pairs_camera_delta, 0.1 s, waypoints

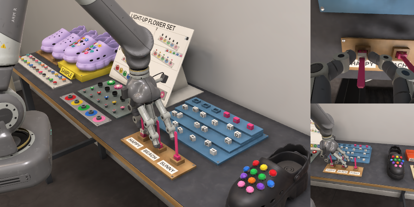R -35 71 1229, 6 88 48, 57 36 -74, 21, tips 0 -24 176, 30 113 166, 0 21 178, -30 112 166. Base. Camera 666, -7 -89 -45

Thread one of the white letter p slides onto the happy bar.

position x=+0 y=+0 z=-1 grip=+1 thumb thumb_x=+0 thumb_y=+0 thumb_z=+0 index index_x=+0 index_y=+8 index_z=-6 middle middle_x=+0 middle_y=+0 middle_z=+0 ring ring_x=+0 ring_y=+8 ring_z=-5 | base forward=+1 left=+0 turn_left=+0.0
